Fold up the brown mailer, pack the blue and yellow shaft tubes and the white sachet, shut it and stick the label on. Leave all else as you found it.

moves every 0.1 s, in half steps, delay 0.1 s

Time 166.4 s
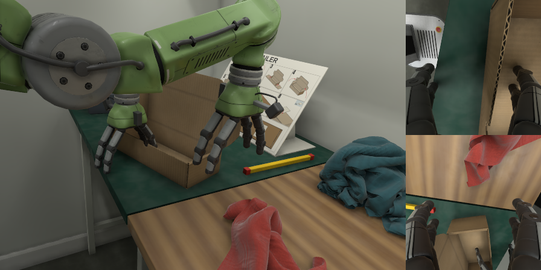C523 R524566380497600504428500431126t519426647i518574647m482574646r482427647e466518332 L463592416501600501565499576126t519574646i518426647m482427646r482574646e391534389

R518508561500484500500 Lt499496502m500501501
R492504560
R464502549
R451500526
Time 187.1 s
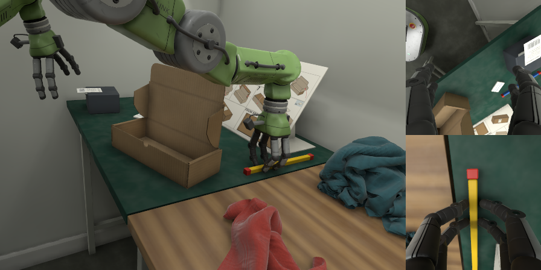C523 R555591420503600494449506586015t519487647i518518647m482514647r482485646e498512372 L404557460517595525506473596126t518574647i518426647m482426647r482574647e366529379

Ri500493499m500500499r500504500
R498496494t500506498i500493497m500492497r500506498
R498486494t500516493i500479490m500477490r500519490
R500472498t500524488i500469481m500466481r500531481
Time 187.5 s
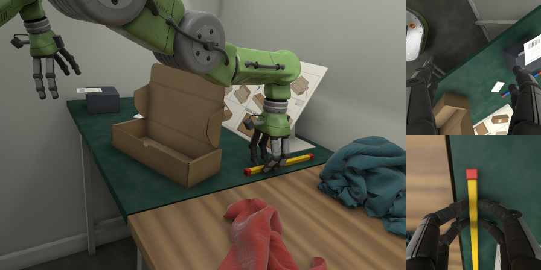C523 R555591419503600494449507586011t519487646i518513647m482514646r482487647e498513371 L404557460517595525506473596126t518574647i518426647m482426647r482574647e366529379

R500458500t500525487i500467480m500464479r500534479e498486500 Le500502502
R496444500t500523488m500466480r500533480
R496436500i500468481
R498456498r500532480
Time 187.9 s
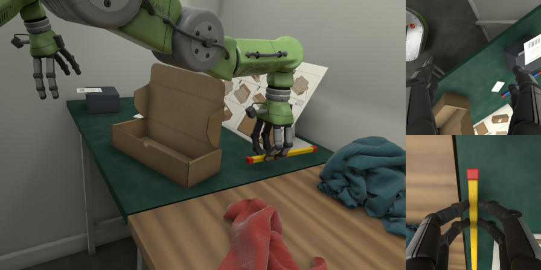C523 R555582420503600494449507586007t519489645i518512646m482512646r482488646e497511371 L404557459517595525506473596126t518574647i518426647m482426647r482574647e366529378

R498480498i500469482m500467481r500532481
R498496498
hold
hold
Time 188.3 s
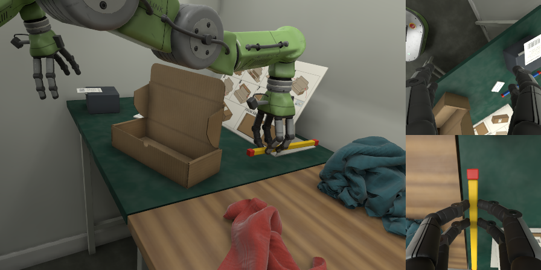C523 R555578419503600494449507586008t519489645i518512646m482512646r482488646e496510370 L404557459517595525506473596126t518574647i518426647m482426647r482574647e366529379

hold
R498454498512500492500
R496410496523500485500
R494390494529500483500
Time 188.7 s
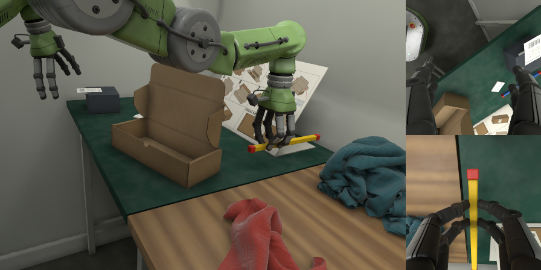C523 R555575420505600497449505586008t519489645i518512646m482512646r482488646e495511369 L404557460517595525506473596126t518574647i518426647m482426647r482574647e366529379

R494390494529500485500
R496390496529500485500
R498392498527500485500
R498394498527500485500
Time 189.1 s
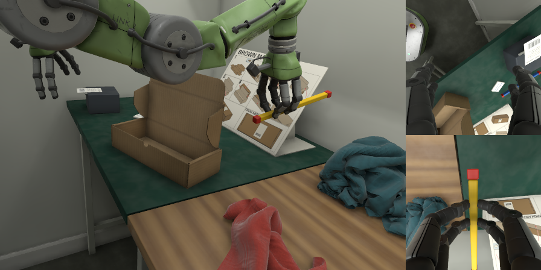C523 R555549419519596520449492586008t519489645i518512646m482512646r482488646e489515360 L404557459517595525506473596126t518574647i518426647m482426647r482574647e366529379

R496394498529500485500t500521489i500470483r500531482
R496394496529500485500
R496400496527500485500
R496436496516500491500
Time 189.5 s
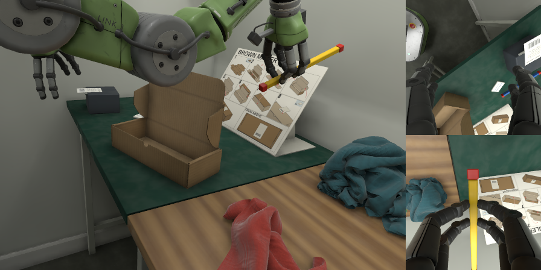C523 R555527420529588539448481583008t519489645i518512646m482512646r482488646e486515356 L404557460517595525506473596126t518574647i518426647m482426647r482574647e366529379

R498476498
hold
hold
R498498498
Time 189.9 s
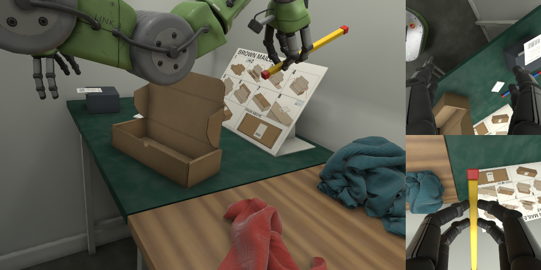C523 R555522420531585543447478582008t519489645i518512646m482512646r482488646e486514355 L404557460517595525506473596126t518574647i518426647m482426647r482574647e366529379

Re492492494
hold
hold
B499502495
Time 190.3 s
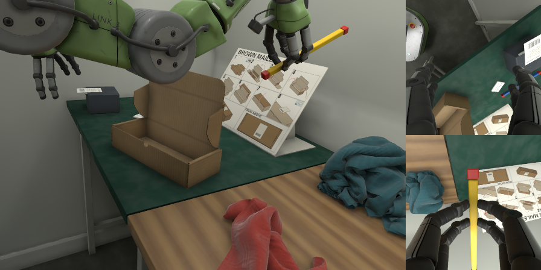C523 R555522419531585543447478582008t519489645i518512646m482512646r482488646e486514355 L404557459517595525506473596126t518574647i518426647m482426647r482574647e366529379

B496507481
B492514463
B490520450
B489522446
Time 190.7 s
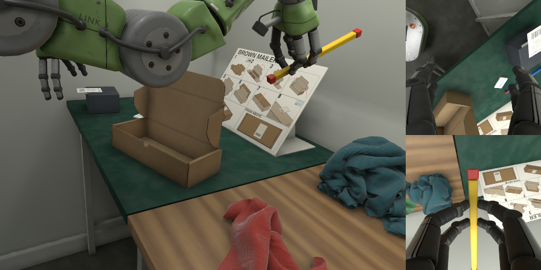C523 R557522408534585540454478586008t519489645i518512646m482512646r482488646e484514350 L409557459519595524513473595126t518574647i518426647m482426647r482574647e365529380

B490519453
B493512468
hold
R508506500500500500500
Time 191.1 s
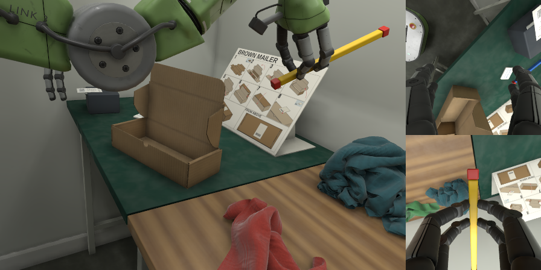C523 R555521389539585536464478591008t519489645i518512646m482512646r482488646e476514339 L414557457522595522524473593126t518574647i518426647m482426647r482574647e363529385

R508504498
hold
hold
hold
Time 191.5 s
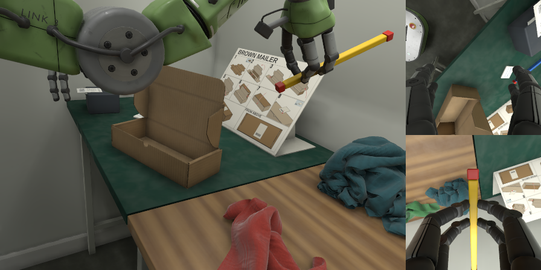C523 R557522389539585536464478591008t519489645i518512646m482512646r482488646e476514338 L417557457521595522524473593126t518574647i518426647m482426647r482574647e363529385

hold
hold
hold
hold
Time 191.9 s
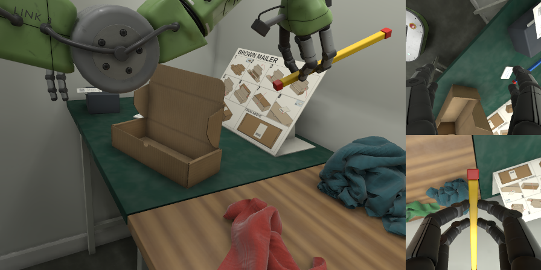C523 R556521389539585536464478591008t519489645i518512646m482512646r482488646e476514338 L415557457522595522524473593126t518574647i518426647m482426647r482574647e363529385

R458510510491478486500
R415522521481454473500i500471484m500467480
R393528524477444467500
R395526526477442467500
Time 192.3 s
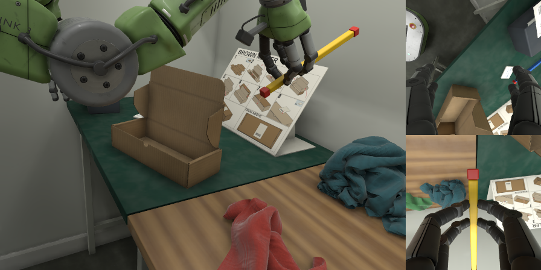C523 R546525392542583537444492582008t519489645i518512646m482512646r482488646e469518337 L416557457521595522524473593126t518574647i518426647m482426647r482574647e363529385

R399530528477442467500
R401532526477444467500
R401532526477444469500
R403530525477444469500
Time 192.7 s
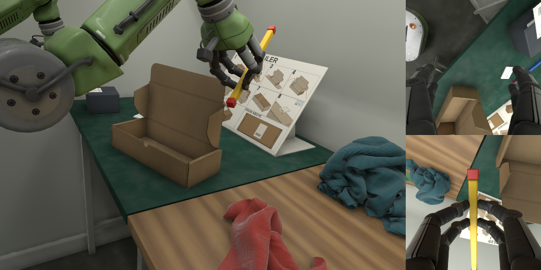C523 R524531398545579541417521551008t519489645i518512646m482512646r482488646e451526331 L416557457522595522524473593126t518574647i518426647m482426647r482574647e363529385

R405532525477444469500
R407536525477444469500
R417546523475442471500
R431554522473442473500
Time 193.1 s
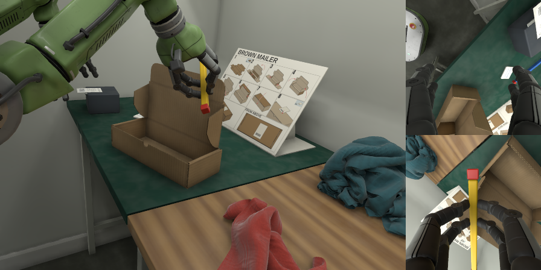C523 R505539404545577546412547508008t519489645i518512646m482512646r482488646e439530322 L415557457522595522524473593126t518574647i518426647m482426647r482574647e363529385

R447568520471444477500
R459578521469444479500
R473588519467446481500
R487592522469450483500
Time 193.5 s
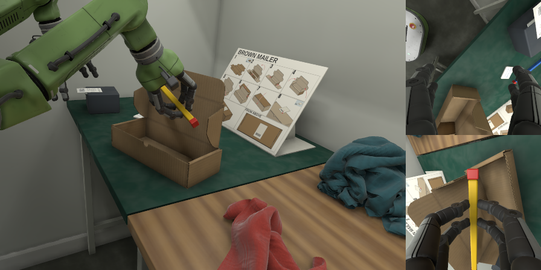C523 R494554409540580545428558461008t519489645i518512646m482512646r482488646e436532317 L416557457522595522524473593126t518574647i518426647m482426647r482574647e363529385

R507584532476462487500
R523572541484476491500
R529562539
R525558529500498500500
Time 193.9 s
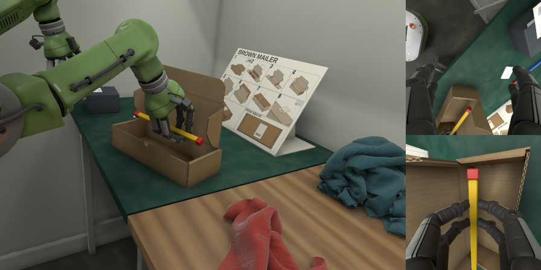C523 R496572416536584541446554436008t519489645i518512646m482512646r482488646e438534322 L416557457522595522524473593126t518574647i518426647m482426647r482574647e363529385

R515556517
R508552506
R506544504
R506534504
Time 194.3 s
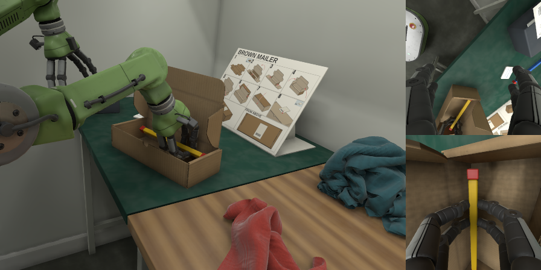C523 R499584420536584541446554436008t519489645i518512646m482512646r482488646e440536326 L416557457522595522524473593126t518574647i518426647m482426647r482574647e363529385

R504518502
hold
hold
hold
Rt500511495i500485493m500482491r500517492
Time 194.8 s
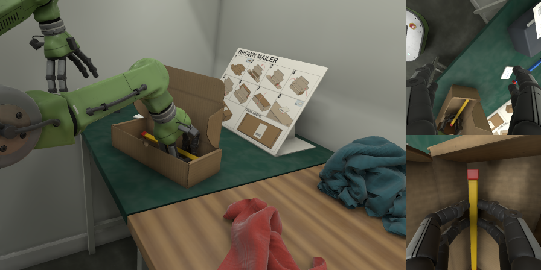C523 R500588420536584541446555436008t519489645i518512646m482512646r482488646e441537327 L416557457522595522524473593126t518574647i518426647m482426647r482574647e363529385

Rt500501500i500499500m500499500r500501500
Rt500499500i500501500m500501500r500499500
Rt500498500i500501500m500501500r500498500
Rt500498499i500501499m500501499r500498499
Rt500498499i500502499m500501499r500498499
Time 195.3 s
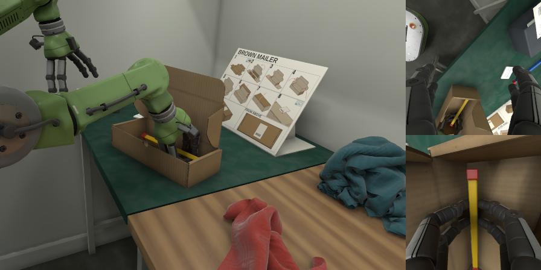C523 R500588420536584541445555436012t519487646i518515646m482515647r482486647e441537327 L416557457522595522524473593126t518574647i518426647m482426647r482574647e363529385

Rt500497500i500504500m500503500r500496500
Ri500503500m500502500r500495500
Ri500501500
hold
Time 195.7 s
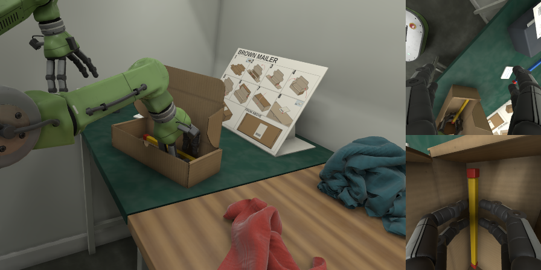C523 R500588420536584541445555436018t519484646i518518646m482517646r482484646e441537327 L416557457522595522524473593126t518574647i518426647m482426647r482574647e363529385

R498484498r500497501
R496458496
R490436488
R481430477m500501500
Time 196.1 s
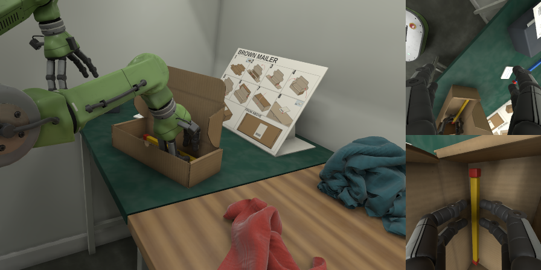C523 R500584420536584542446555437019t519483646i518518646m482517646r482481646e441536326 L416557457522595522524473593126t518574647i518426647m482426647r482574647e363529385

R469428465t500499500i500501500m500502500
R458430450t500498501i500501501
R464448455
R481474475i500501501
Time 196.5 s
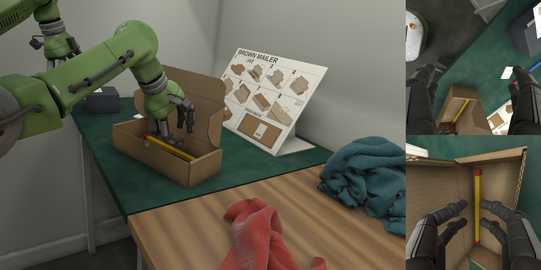C523 R494569413536583542446555437020t519482646i518518646m482518646r482480646e437534320 L416557457522595522524473593126t518574647i518426647m482426647r482574647e363529385

hold
hold
hold
R498500498
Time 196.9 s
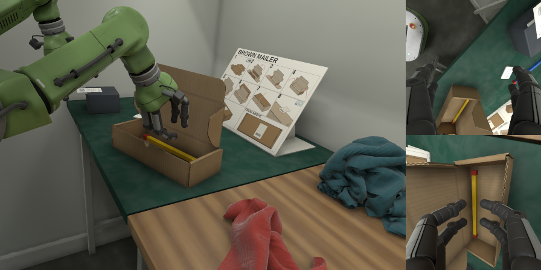C523 R491566410536584542445555437022t519481647i518519647m482519646r482480646e436533318 L416557457522595522524473593126t518574647i518426647m482426647r482574647e363529385

hold
R498500496
hold
hold
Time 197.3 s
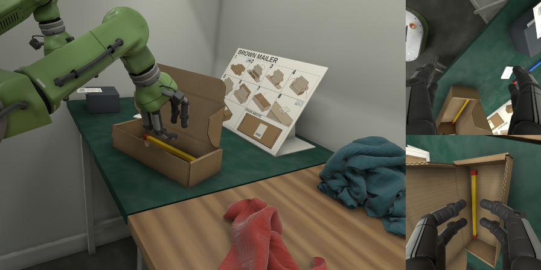C523 R491566410536584541445555436022t519481647i518519647m482519646r482480646e436533318 L416557457522595522524473593126t518574647i518426647m482426647r482574647e363529385

R498500498
hold
R498492496500502502500e498492498 L506500500500502500500t500497500i500503500m500503500r500497500
R494456488506512506500 L539510515498516506500t500491500i500508500m500508500r500492500
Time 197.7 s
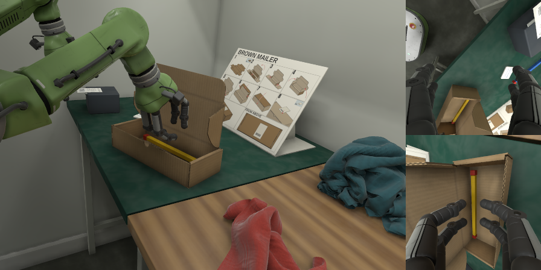C523 R491566410536584541445554436022t519481647i518519647m482519646r482480646e436533317 L416557457522595522524473593126t518574647i518426647m482426647r482574647e363529385

R491418478512522510500 L577522533498530510500t500489500i500511500m500512500r500488500
R489400476514526512500 L597528542498536512500t500490500i500510500m500511500r500489500
R489396476513528514500 L600526544498536512500t500492499i500510499m500511499r500489499
R489396474513530514500 L600526544496536512500t500494500i500510500m500511500r500489500
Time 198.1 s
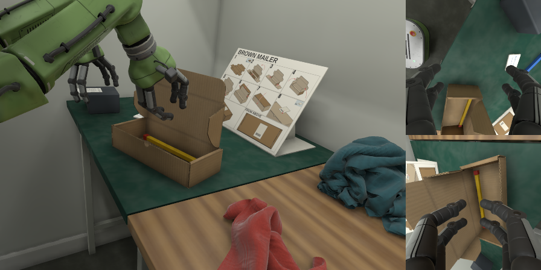C523 R489549406536583543432555450022t519481647i518519647m482519646r482480646e435530316 L432562464518597515545478587108t518562647i518438647m482439647r482561647e372527396

R489394472515530515500 L599524542498538512500t500495500i500510500m500511500r500489500
R487394474515530515500 L599524542498538512500t500494500i500511500m500512500r500488500
R487402474514528512500e507462514 L599526542498538512500t500493500i500511500m500512500r500488500e551480540
R493436484508518508500 L599526542498536510500t500492500i500511500m500512500r500488500
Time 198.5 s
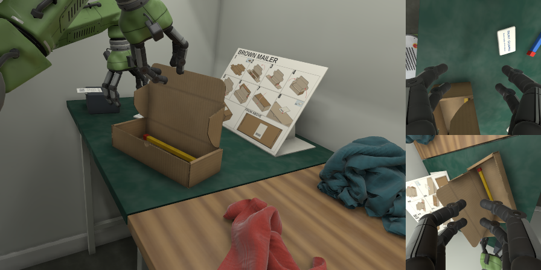C523 R487530401537582544420552470022t519481647i518519647m482519646r482480646e436525318 L450567472512599508566486574091t518556647i518449647m482451647r482549647e390521412

L593524539498534512500t500492500i500511500m500512500r500488500
L561510526500522506500t500491500i500512500m500512500r500488500
L522504507502510500500t500491500i500512500m500512500r500488500
L500498498t500491500i500512500m500512500r500488500
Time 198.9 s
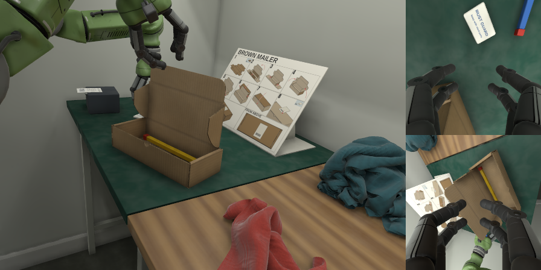C523 R487523400537582544416550478022t519481647i518519647m482519646r482480646e437521319 L468573480505600503582494557064t518544647i518464647m482467647r482534647e408510425

Lt500489500i500511500m500505500r500495500
Lt500488500i500506500m500505500r500495500
Lt500488500i500505500r500497500
Lt500497499i500506499m500506499r500494499
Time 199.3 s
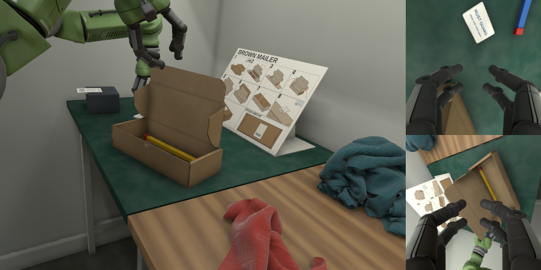C523 R486522399537582544416550478022t519481647i518519647m482519646r482480646e437521319 L468572479506600504582493556040t518531647i518475647m482475647r482525647e407511425

R502500502 Lt500491497i500517495m500517495r500483495
Lt500496500i500501500m500501500r500499500
Lt500492499i500507498m500507498r500493498
Lt500500501i500492502m500491502r500508502
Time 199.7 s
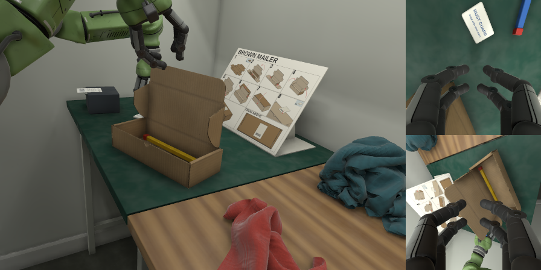C523 R487523400537582544416550478022t519481647i518519647m482519646r482480646e437521320 L468573480506600504582493556023t518523646i518484645m482484645r482516645e407511425

Li500494501
B501502500
Lm500497501 B505509499
B512519497
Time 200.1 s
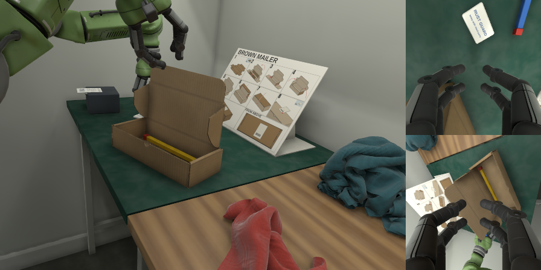C523 R487522400537582544416550478022t519481647i518519647m482519646r482480646e437521320 L468572480506600504582493556029t518523646i518478646m482478646r482522646e407511425

B519529495
B525538494
B530545493
B534550492
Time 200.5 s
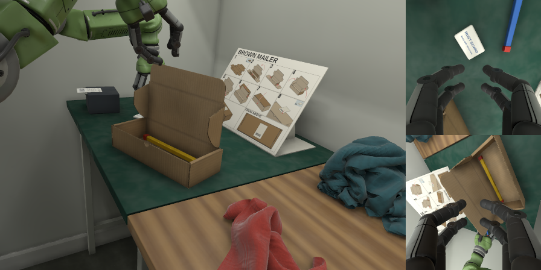C523 R483522414538582543416550479022t519481647i518519647m482519646r482480646e433521332 L466572494506600504583493555029t518523646i518477646m482477647r482522646e405511438

B536554491
B537555491
B536554491
B533550492
